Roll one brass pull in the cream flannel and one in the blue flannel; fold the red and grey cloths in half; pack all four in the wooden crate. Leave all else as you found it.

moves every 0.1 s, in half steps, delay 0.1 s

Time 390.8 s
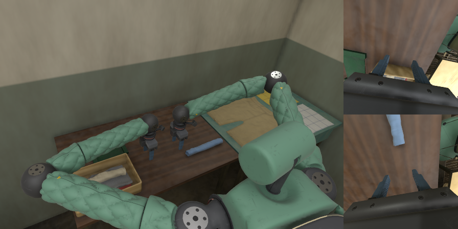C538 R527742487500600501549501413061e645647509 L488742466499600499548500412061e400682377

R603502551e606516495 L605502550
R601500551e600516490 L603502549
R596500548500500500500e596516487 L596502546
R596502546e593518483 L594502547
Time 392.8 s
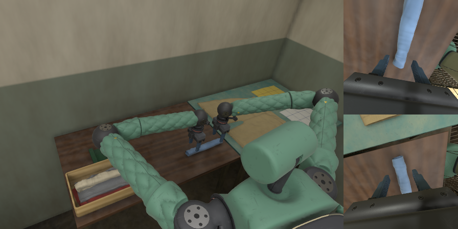C538 R589756519500600500549501413061e706660496 L550757497499600499548500412061e440690438

hold
hold
hold
hold
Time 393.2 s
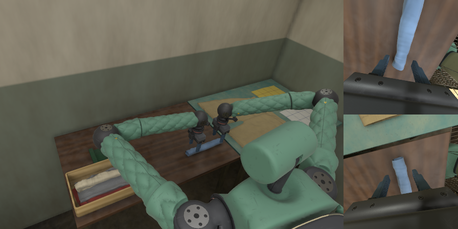C538 R589757519500600501549501413061e707660496 L551757497499600499548500412061e440690438

R495498497 L495498497
hold
hold
hold
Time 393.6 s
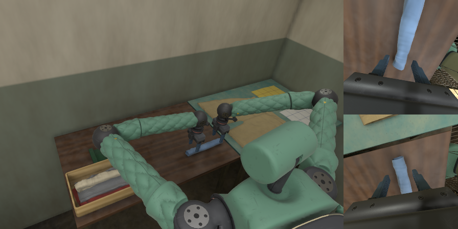C538 R589757519500600500549501413061e706660496 L550758497499600499548500412061e440690438

R500510498 L500508498
R500524498500500500497e484510510 L500522498500500500497
R500532498 L500530498
R498526500 L500526498
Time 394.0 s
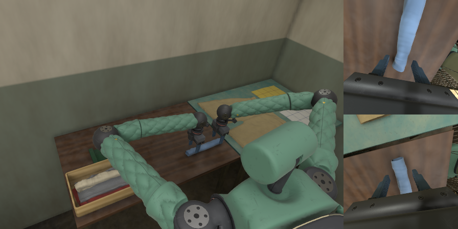C538 R589761519500600500549500413060e706661496 L550761497499600499548500412061e440692438

R500522498 L499522496
R500518498 L499518496502500500500
R499516496 L500516498
R500514498 L500514498
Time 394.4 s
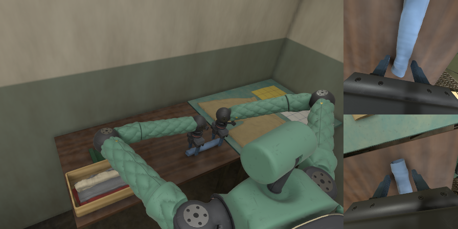C538 R589766519500600500549500413058e705663497 L550766497499600500548500412058e440695438

R500512498500500500497 L500512498
R500508498 L500508498
hold
hold
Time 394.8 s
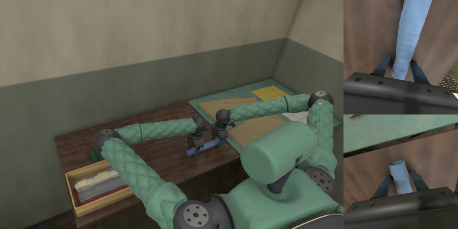C538 R589769519500600500549500413055e704665498 L550768497499600500548500412058e441697438

R500496498502500500492 L500496498500500500489
hold
hold
hold
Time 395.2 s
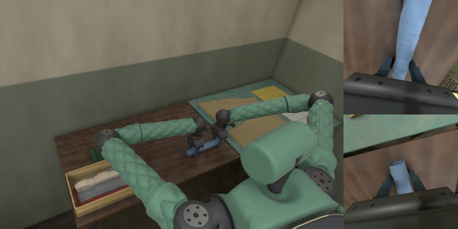C538 R589769519500600501549501413047e704665498 L550768497499600500548500412047e441697438

R499496496500500500490 L499498496500500500490
hold
R500496498500500500491 L499498496500500500491
hold
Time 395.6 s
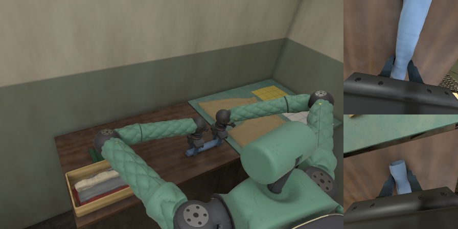C538 R589769519500600501549501413029e704665498 L550768497499600499548500412029e441697438

R498498499500502500490 L498498499500500500490
hold
R500498498500500500500 L500496498
R500498498
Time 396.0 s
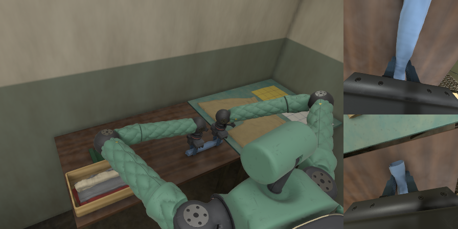C538 R589768519500600500548501412026e704665498 L550768497499600500548500412026e441697438

hold
R500498498500500500490 L500496498500500500490
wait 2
R499488496 L499488496
R497480497 L499480496
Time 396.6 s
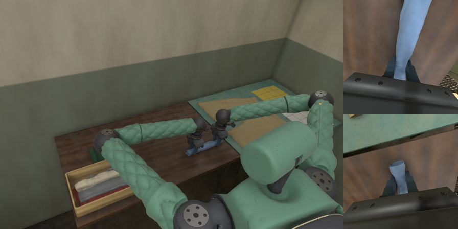C538 R589768519500600500549500413026e704665498 L550768497499600500548500412025e441697438

R497472497 L497472497
R497470497 L497470497
R497468497e492486502 L499468494
R495466495 L497468495
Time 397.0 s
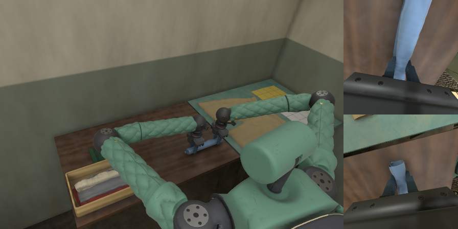C538 R588765519500600500549500413025e705664497 L550764497499600500548500412025e440695437

R492462492 L492462492500502498500
R487460489500500498500 L487460489497502497500
R478456485497500497500 L480456484495500497500e485480487
R470454480495500497500 L472454480495500497500
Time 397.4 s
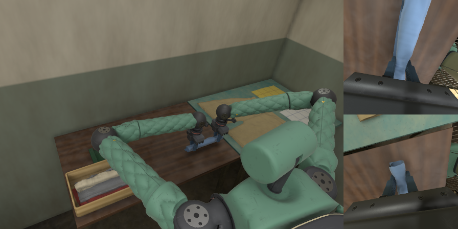C538 R587758518500600500549500413025e704660497 L549758496500600499548499412025e438692436

R465452474 L465452476495500497500
R460452471498502499500 L460452471
R453454468497500497500e449480519 L455454468496502499500
R451458467495500497500e443476518 L453458466495502497500
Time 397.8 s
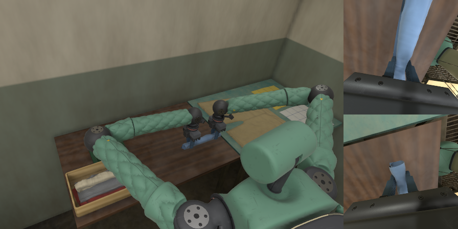C538 R580749513502600497548496412025e699656499 L542749492502600496548496412025e432687430

R450466465 L452466464495500497500
R450474465498500499500 L453474466495500497500
R449480467498500499500 L451480467
R446484464495500497500 L448484465495500497500
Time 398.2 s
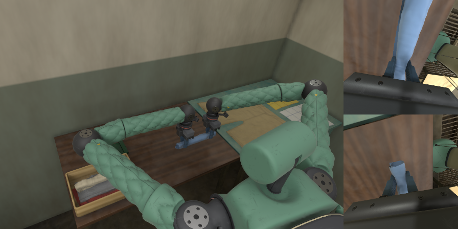C538 R569743506504600494548493413025e687650502 L531742484503600493548492413025e422684419

R441486461495502497500 L443486460495500497500e460500446
R436486458496500499500 L438488458495500497500e461500442
R433488455496500499500 L433488455495500497500e460502436
R430488451495500497500 L430488451495502497500e458506430
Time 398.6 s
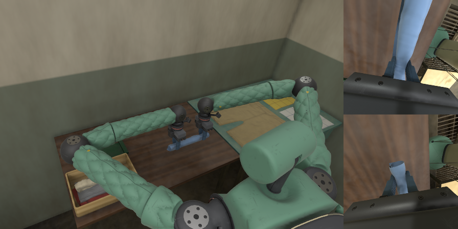C538 R559741500505599491548489413025e677649505 L520740478505599490548489413025e416683410

R426488452 L428488452495500497500e459506426
R424488451496502499500e406498513 L426490450495500497500e462502421
R422490449496502499500e404502511 L424490449495500497500e463502416
R421490447496500499500e403506509 L422490449495500497500e467502417
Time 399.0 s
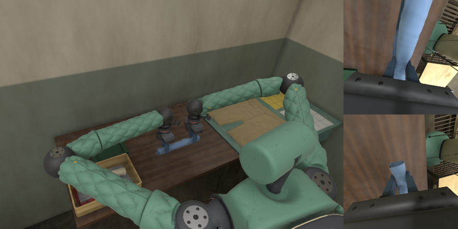C538 R544739490507599488548486413025e660647508 L505739468507599487548485413025e406683393

R421490447496500499500e402506505 L421490447493502498500e469504415
R421490447496500499500 L423490447e473506416
R421492447496500499500 L421490447496500499500e477504413
R421492447496500499500 L421492447495500497500e481504414
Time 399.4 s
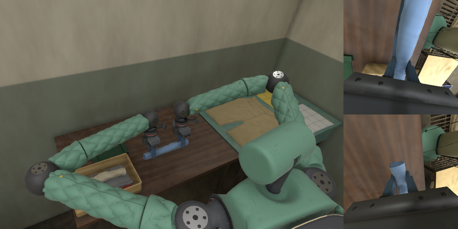C538 R527738480509598484548482414025e641646508 L489738458509598484547481414025e399683374

R424492449496502499500 L424492449493500498500e484504419
R426494450496502499500 L426494450e487506421
R426494452496500499500 L426492450496500499500e491504420
R429494454496500499500 L430494451495500497500e494502425
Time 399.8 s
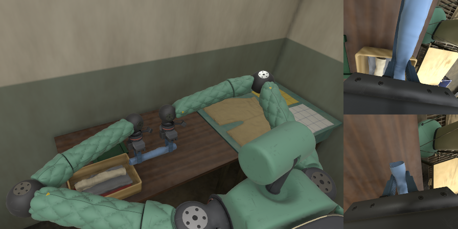C538 R509737468511598481547478415025e619647506 L470737446510597480547478415025e395684350

R428496450496502499500 L428494450493500498500
R426496450496502499500 L426494450
R424498449495500497500 L424496449496502499500
R419498448 L419496448495500497500
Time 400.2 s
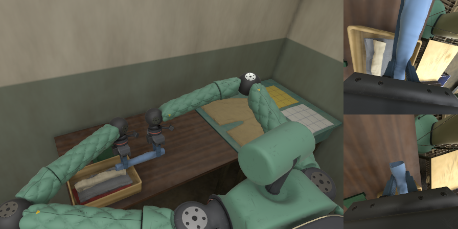C538 R495737459512597478547475415025e606650504 L457737438512597477547474415025e394684337

R419498446498500499500e399524467 L419498446495500497500
R421498447496502499500e403526464 L421496445496500499500
R423500447496502499500e404530462 L423498447496500499500
R430500451496500499500e412530462 L428498452495502497500
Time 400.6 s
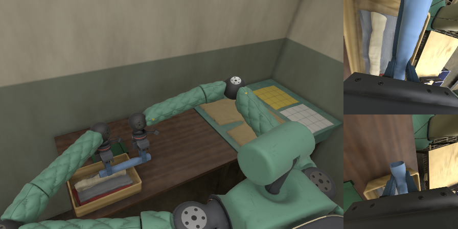C538 R478738448514596475546471416025e588653498 L439738427514596474546470416025e395684320

R436500456496500499500e421528462 L436498456495502497500
R445500462496502499500 L445500462496500499500
R459502469496502499500 L459502469494500499500
R470502477496500499500 L469500475
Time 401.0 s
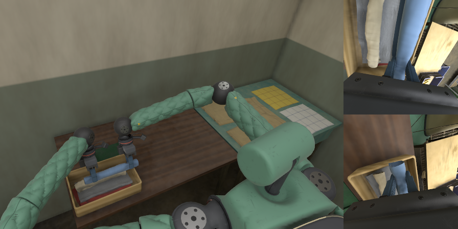C538 R464739439516595472546468417025e574657491 L425739418516594471545467417025e397685309

R479504482498500499500 L481502482496500499500
R488506486498500499500 L488506486498500499500
R493510489 L491510490498502499500
R494514491498502499500 L493512489498500499500
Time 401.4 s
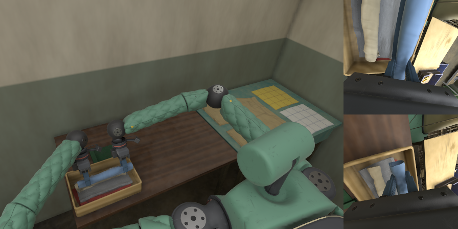C538 R458740435517594469545465418025e568660488 L420740414517593468545464418025e398685306

R494516493 L494514491498500499500
R496518493498500499500 L496518493498500499500
R499520496 L499520494
R501520496498500499500 L501518496498502499500
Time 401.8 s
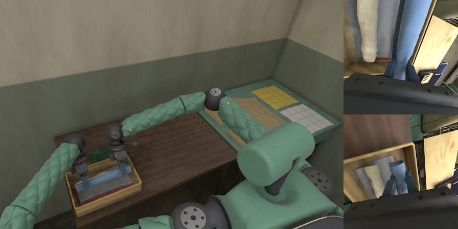C538 R457745434518593467545463419025e566664487 L418744412518593467545462419025e398685305

R501510498 L501510498
L501500498
L501494498500500500500
hold
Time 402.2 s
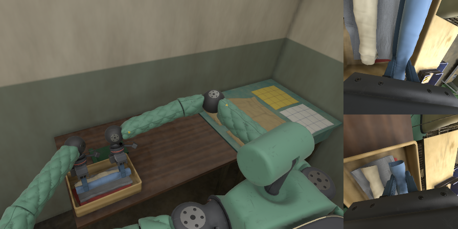C538 R456748433519592466545461419025e565666487 L418748412518592466544461419025e398686305

hold
R504510501 L504510499
R504524501 L504524499498500500500
R504530501498500499500 L504530499496500499500
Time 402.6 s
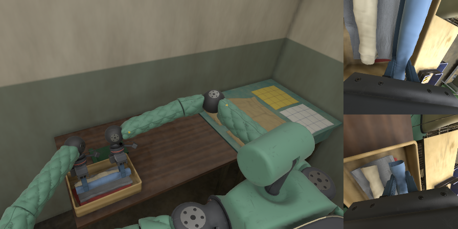C538 R456749433518592466545462419025e565667487 L418748412518592466544461419025e398686305

R502526501 L502524500
R502524501 L502522501
R503520503500502500500 L500520502
R501516506 L501516504
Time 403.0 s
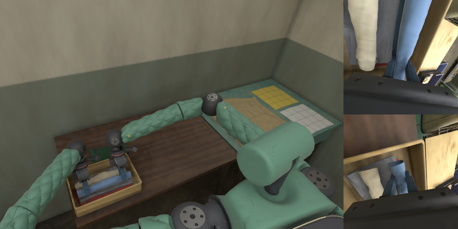C538 R456755434519592465545460420025e564671487 L418755412519591464544459420025e397687307

R499516506 L499514504
R498514507505500503500 L498514507502502501500
R498512509509500504500 L496512507507502504500
R498510509510500506500 L498510507510500506500
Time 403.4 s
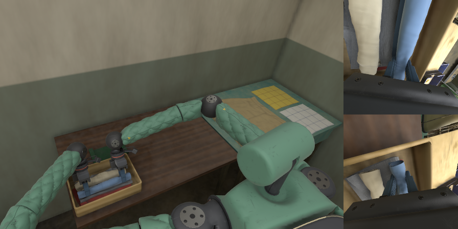C538 R456760435519592465545461420025e564674487 L417759413519592464544460420025e397687308

R498508509510500506500e483496488 L498508507512500505500
R498508509514500507500 L498506507512500507500
R498506509516500508500 L496506507515500509500
R498508507516502508500 L498506507516502508500
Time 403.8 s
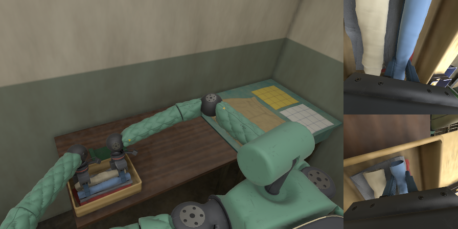C538 R455762437515595473546469417025e563670487 L416762415515595472546468417025e397687306

R498504507515502509500 L497506505516502508500
R499502504515500509500 L499504502512500507500
R501502504512500507500 L500502502510500506500
R503502503510500506500 L500500502510502506500
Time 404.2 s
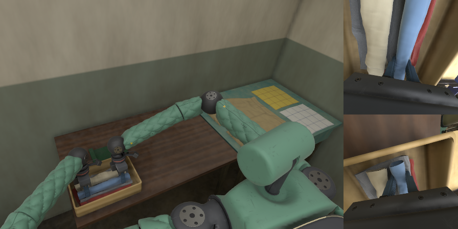C538 R454764438509598483548481414026e562666486 L416764416509598482547480414025e398687303

R503502503509502504500 L500500502510502506500
R500500502509502504500 L500500500509500504500
R500498502509500504500 L500498500507500504500
L502496500505500503500
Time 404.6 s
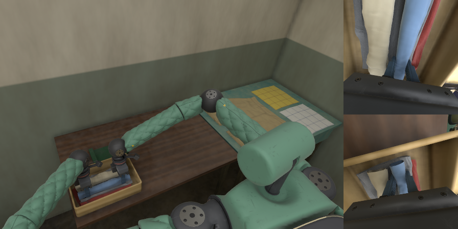C538 R454766439505599490548489413026e562663484 L415766417506599489548488413025e399686299

L502496500
hold
hold
R502496501502502501500
hold
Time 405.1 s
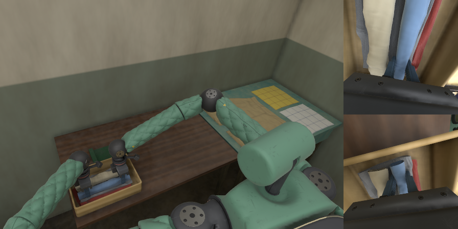C538 R454766439505599491548490413026e562662484 L415766417505599491548490413025e399686299

R504496499
R504496499500500500500
hold
hold
